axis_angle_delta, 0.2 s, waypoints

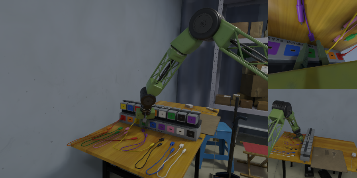R 979 -186 34, 27 -31 -91, 75 66 0, 26. Base. Camera 457 751 472, 53 -83 -18, -84 -54 1

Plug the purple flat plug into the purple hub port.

position: 0.0 0.0 -1.9; rotation: 0.26 0.14 -0.95 0.1; gripper: 2.6
base: 0.0 0.0 -0.1
